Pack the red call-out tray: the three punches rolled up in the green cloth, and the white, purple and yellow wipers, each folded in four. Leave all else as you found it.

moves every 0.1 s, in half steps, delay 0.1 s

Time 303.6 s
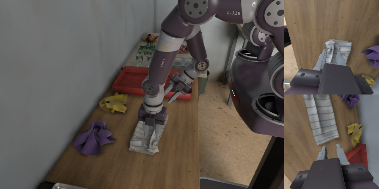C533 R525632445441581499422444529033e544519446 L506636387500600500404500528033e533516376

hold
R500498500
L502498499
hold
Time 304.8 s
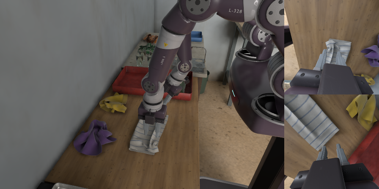C533 R518642449463593504443474578033e542519446 L506635387500600500404500528033e533514376

R481512491468586467500
R483500482473582468500
R486492479478572471500
R490488478481558476500
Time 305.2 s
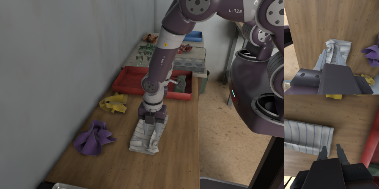C533 R513644447488599500498500600033e540520446 L506635387500600500404500528033e533514376

R493486481485540483500
R497490488493522489500
R501496496497508497500
hold
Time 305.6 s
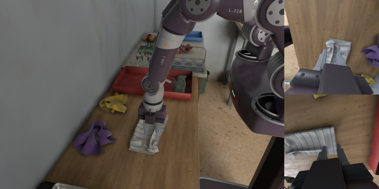C533 R512642443498600494525507597033e540520446 L506635387500600500404500528033e533514376

hold
R502498499500500500500
hold
R500506500
R501516502
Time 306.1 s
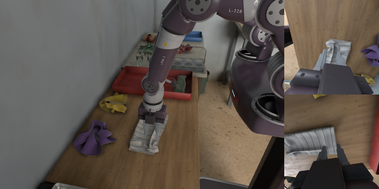C533 R512642443498600493525507597033e540520446 L506635387500600500404500528033e533514376

R501526502
R501534502
R499536502
R501534502
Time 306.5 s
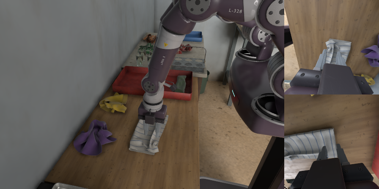C533 R511649444499600493525507597033e538525447 L506635387500600500404500528033e533514376

R501528502
R501520502500500500500
R501510502
hold
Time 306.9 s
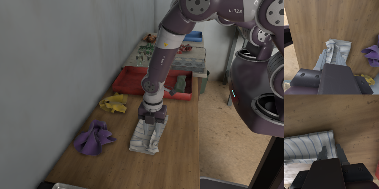C533 R511655444499600493525507597033e536532447 L506635387500600500404500528033e533514376

R502498499
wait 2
R502500499
R502504499
R502504499
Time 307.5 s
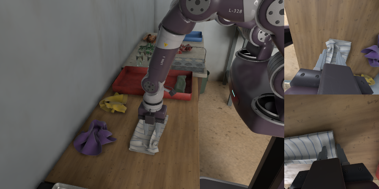C533 R511655444499600493525507597033e536532447 L506635387500600500404500528033e533514376

R502504499
R502504499
R502506499
hold
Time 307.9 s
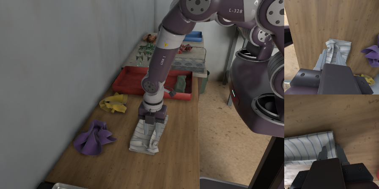C533 R511656444499600493525507597033e536533447 L506635387500600500404500528033e533514376

hold
R502506499498500501495
R501504496
R500504494498500501491
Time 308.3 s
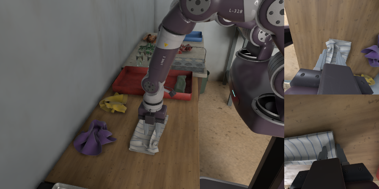C533 R511656445499600494525507597029e536533447 L506635387500600500404500528033e533514376

R499504490
R499504490500500500494
R499502488
R499502490498500501495
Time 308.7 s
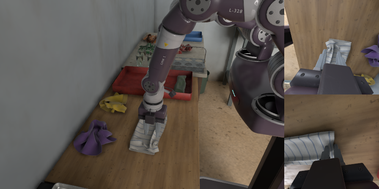C533 R511656443499600494525506597018e535533446 L506635387500600500404500528033e533514376

R498504492
R501504496500500500493
R500504494500500500493
R502504493
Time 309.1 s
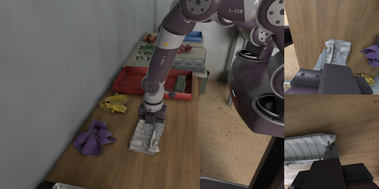C533 R510656442499600493525507597004e535533445 L506635387500600500404500528033e533514376

R502504493
R502504493
hold
hold
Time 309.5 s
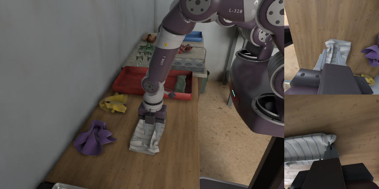C533 R510656441499600493525507597004e535533444 L506635387500600500404500528033e533514376

hold
R502498499
R502494499
R501488498
R503478497
R501468496
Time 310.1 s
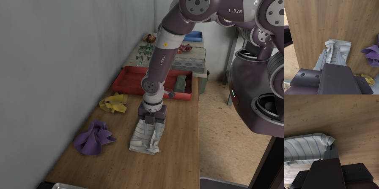C533 R510655440499600493525507597004e536532444 L506635387500600500404500528033e533514376

R498458494501496502500
R497448490502494499500
R495438489504492499500
R493432489504490499500
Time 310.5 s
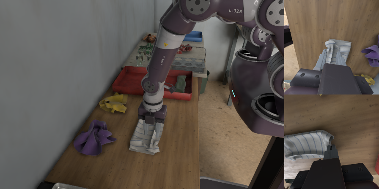C533 R510646439499600494522506597004e538525443 L506635387500600500404500528033e533514376

R493430487504488499500
R492428486504488499500
R493428487504488499500
R492430492504486501500
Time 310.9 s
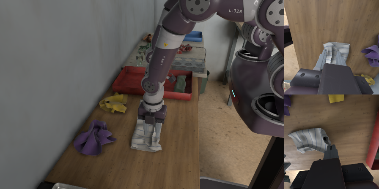C533 R508631436499600497514503599004e543513440 L506635387500600500404500528033e533514376

R493434496504482501500
R495438503505478503500
R495442512505472505500
R494444518504470507500
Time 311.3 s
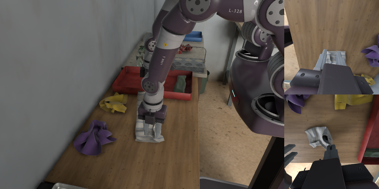C533 R506619435498600500504500600004e549504439 L506635387500600500404500528033e533514376

R497448521504468507500
R497448521504466507500
R497448521504466507500
R495448522504466507500
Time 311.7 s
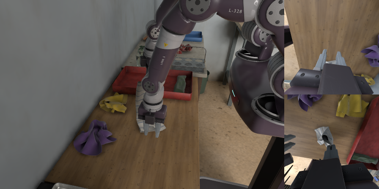C533 R505606440492600502477497597004e555496441 L506635387500600500404500528033e533514376

R495448522504466507500
R497450521504466507500
R496452524504468507500
R497460528506468507500
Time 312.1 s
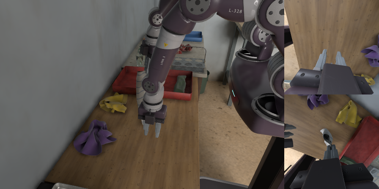C533 R503595445486599501453492588004e562489444 L506635387500600500404500528033e533514376

R497468534507466504500
R498476540509466504500
R498480546511468503500
R498484546511468503500
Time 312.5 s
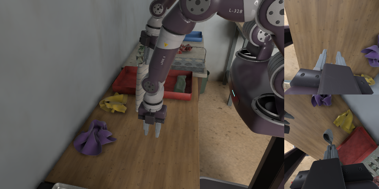C533 R502588452481598501433486573004e566486447 L506635387500600500404500528033e533514376

R498484546511468501500
R498484548511468501500
R498484548513468503500
R496484547513466503500
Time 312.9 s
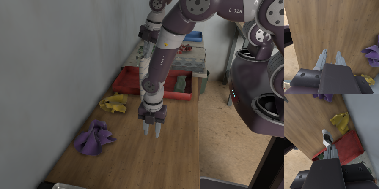C533 R501585462480598504418481554004e567486451 L506635387500600500404500528033e533514376

R497484544511468503500
R499486542509472504500
R499486535509476502500
R498490525506482500500
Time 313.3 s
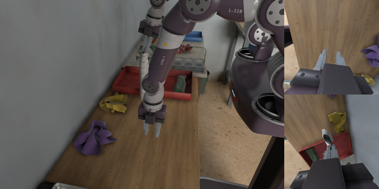C533 R500582471477597506409476533004e569485454 L506635387500600500404500528033e533514376

R500494515504488501500
R502496508
hold
hold
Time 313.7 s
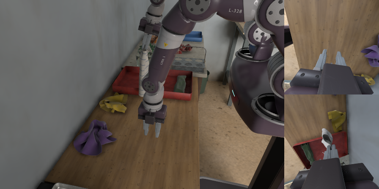C533 R500581476475597507406474521004e569485456 L506635387500600500404500528033e533514376

R501498498
hold
hold
hold
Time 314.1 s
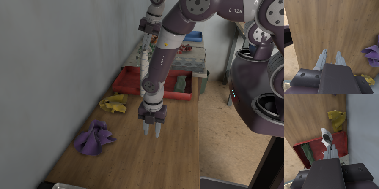C533 R500581476475597507406474521004e569485456 L506635387500600500404500528033e533514376

hold
hold
hold
R500498506502500501500
R498500515
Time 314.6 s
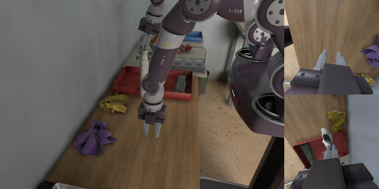C533 R500581476475597507406474521004e569485456 L506635387500600500404500528033e533514376

R496500526502500501500
R493500535503500503500
R490502546505500505500
R490502554507500504500
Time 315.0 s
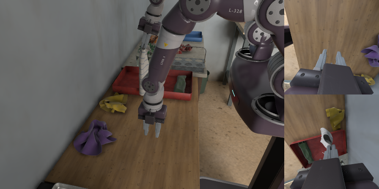C533 R499581481474596509406473521004e568486458 L506635387500600500404500528033e533514376

R488502557507500504500
R488502555505500505500
R489504553505502505500
R490510548505502503500
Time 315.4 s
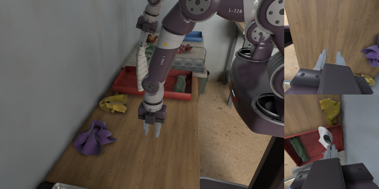C533 R496582493471595512407469519004e566489463 L506635387500600500404500528033e533514376

R492522539505500503500
R494530531505500503500
R495540520
R495548514
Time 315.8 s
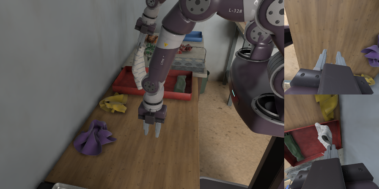C533 R493587502470594515407467519004e563494468 L506635387500600500404500528033e533514376

R490550511502500501500
R484548510503500503500
R478544510
R470542512503500505500
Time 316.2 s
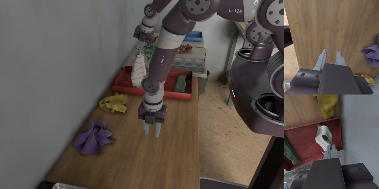C533 R491596505469594516408466518004e557500471 L506635387500600500404500528033e533514376

R466540511504500507500
R463538510503500510500
R461536510503500510500
R460534513504500509500
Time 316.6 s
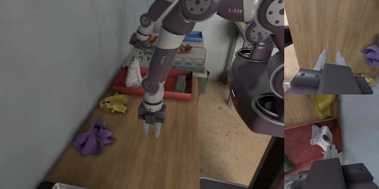C533 R484606508466592518409463518004e552510474 L506635387500600500404500528033e533514376

R460532513504500509500
R459532511504500509500
R459534511504500509500
R459534511505500511500
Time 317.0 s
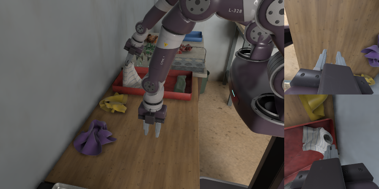C533 R474615511460589520411457517004e546520476 L506635387500600500404500528033e533514376

R459534511505500511500
R459534511504500509500
R463530510503500510500
R471524508502500508500
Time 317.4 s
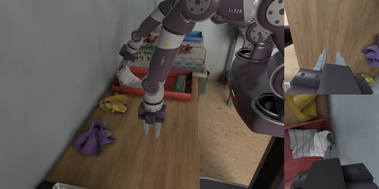C533 R465623514454586523414451515004e542532477 L506635387500600500404500528033e533514376

R480516503503500505500
R486508502
R494502500501500504500
hold
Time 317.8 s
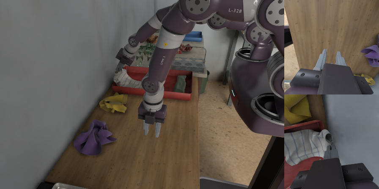C533 R460628516452584524416448515004e541541477 L506635387500600500404500528033e533514376

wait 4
R501496498
hold
hold
hold
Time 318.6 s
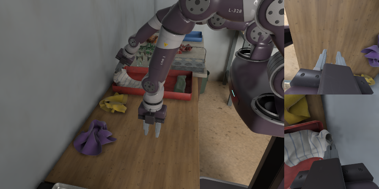C533 R459628516450584524417446514004e541541477 L506635387500600500404500528033e533514376

R505490497499500498500 L501498496
R511480495499500496500 L498498494
R520466490497500495500 L495496489
R528454488496500493500 L492496486
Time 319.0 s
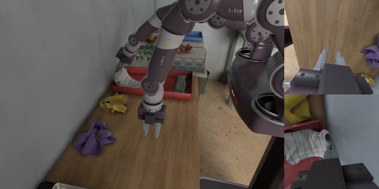C533 R461625515452585523416448515004e541538477 L506635387500600500404500528033e533514375

R536442486496500493500 L489496482500498500500
R540436485496500491500 L486494479
R542430485495500489500 L486494477500498500500
R539430483494498487500 L486496477
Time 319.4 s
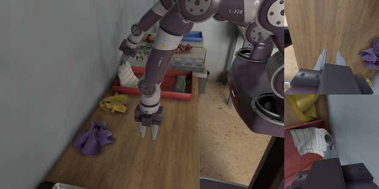C533 R468613513457588521413453517004e544525476 L503634383500600500404500527033e532514373

R539432482497496488500 L483496475499498502500
R536432478497494488500 L481494474
R535430474497492490500 L480494472
R534430472499490490500 L479494468
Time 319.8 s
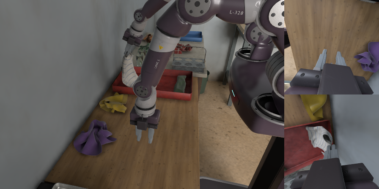C533 R476599509463591517409460515004e550511473 L499634378500600500403500526033e530514369

R532430471499490490500 L479494468
R531434467499488490500 L481494468
R530444459502484491500 L482496470
R530456449502480491500 L483496474500500500495
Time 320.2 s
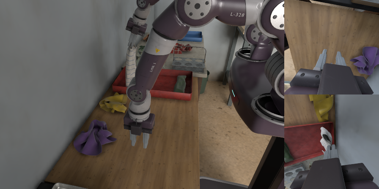C533 R482585502467593515406466507004e556500469 L494633371500600500403500526033e529514365

R528472433502474491500 L486496477
R527484421502468493500 L486498479500500500496
R526492412502466493500 L489498480
R525496408502464493500 L489498482498500501496
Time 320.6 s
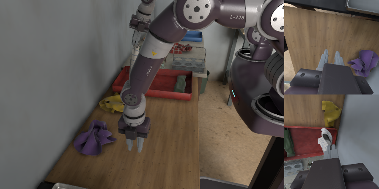C533 R487580490469594511405470490004e562492462 L491632367500600500403500526024e527515361

R525498408502464493500 L489498482
R527498406502464493500 L487498483501500502496
R527498408504464493500 L490498484
R527500408504464493500 L491498482500500500496
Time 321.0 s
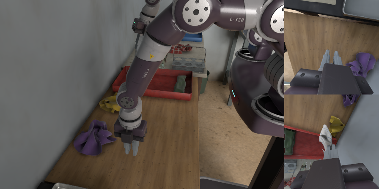C533 R493579468472596506411476462004e566487454 L488632363500600500403499526016e526516359

R525500407502464493500 L489498482
R523500407500464494500 L490498486
R520504412501466496500 L493498489
R518508412501470496500 L496498491500500500496
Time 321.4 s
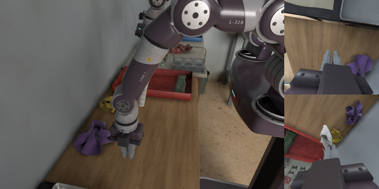C533 R498580449475597501422481440004e569484446 L486632359500600500403500526012e524516357

R514512413501472496500 L498498494
R510516414501474496500 L499498498
R507518417499476496500
R507518424499478496500
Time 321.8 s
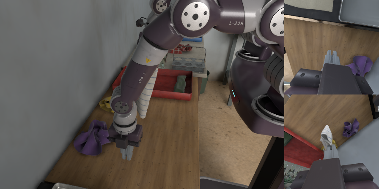C533 R500582433478597499434484427004e568485439 L485632358500600500403500526006e524517356

R506512451499486496500
hold
R504498499498498501500
hold
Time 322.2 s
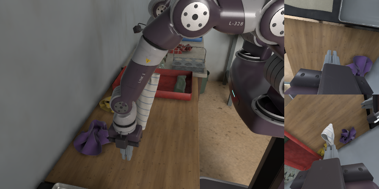C533 R500585422480598497441486420004e566487434 L485633358500600500403500526006e524517356

R502498501
hold
hold
hold
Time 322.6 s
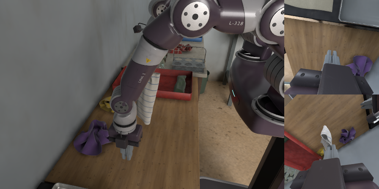C533 R500585422480598496442485420004e567487435 L485632358500600500403500526006e524517356

R502500501
hold
hold
R502498501
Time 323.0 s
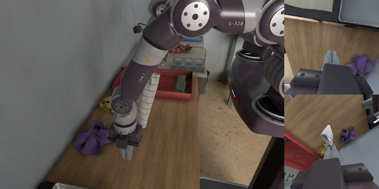C533 R500585422480598496442485420004e566487435 L485632358500600500403500526006e524517356

hold
hold
hold
hold
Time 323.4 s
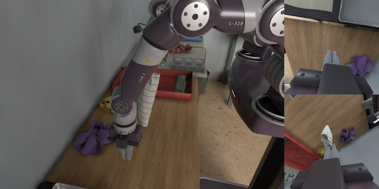C533 R500585422480598496442485420004e566487435 L485632358500600500403500526006e524517356

R506506467502490499500 L502498501498500501503
R507516434501482498500 L502498501498500501494
R508520428501480496500
R507522440501482496500
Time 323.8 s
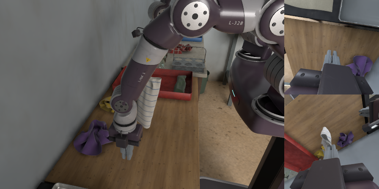C533 R501587415481598496447486416004e565488431 L485632358500600499403500526007e524517356

R508526459499486498500 L502498499
R511530478499490498500
R512532497499496498500
R511536510501500496500
